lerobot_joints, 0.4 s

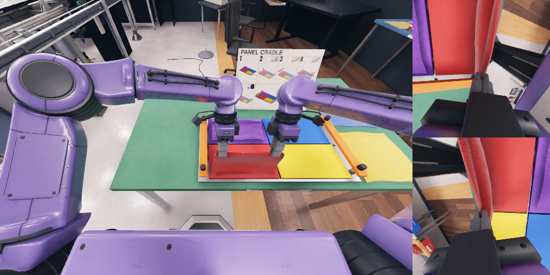R joints 135 57 47 116 -15 -114 -5, 367 -248 129, -39 0 -92, 92 0 -39, 5. L joints 123 4 64 89 -4 -94 4, 367 -58 130, -39 -1 -92, -92 -1 39, 6. Torso joints 654. Base. Head 0 54. Camera 123 0 560, 58 0 -81, 0 -100 0
{"right_j1.pos": 135.3, "right_j2.pos": 56.5, "right_j3.pos": 47.2, "right_j4.pos": 116.3, "right_j5.pos": -15.5, "right_j6.pos": -114.1, "right_j7.pos": -5.3, "right_grip.pos": 6, "left_j1.pos": 122.9, "left_j2.pos": 4.1, "left_j3.pos": 63.7, "left_j4.pos": 89.4, "left_j5.pos": -4.3, "left_j6.pos": -94.2, "left_j7.pos": 4.1, "left_grip.pos": 7, "t1.pos": 654.4, "forward.pos": 0.0, "left.pos": 0.0, "turn_left.pos": 0.0, "pan.pos": 0.1, "tilt.pos": 54.3}

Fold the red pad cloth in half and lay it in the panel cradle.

{"right_j1.pos": 146.1, "right_j2.pos": 63.3, "right_j3.pos": 46.2, "right_j4.pos": 126.1, "right_j5.pos": -14.1, "right_j6.pos": -116.9, "right_j7.pos": 1.4, "right_grip.pos": 4, "left_j1.pos": 130.4, "left_j2.pos": 6.8, "left_j3.pos": 67.4, "left_j4.pos": 98.7, "left_j5.pos": -6.5, "left_j6.pos": -90.4, "left_j7.pos": 8.8, "left_grip.pos": 8, "t1.pos": 654.7, "forward.pos": 0.0, "left.pos": 0.0, "turn_left.pos": 0.0, "pan.pos": 0.1, "tilt.pos": 54.3}
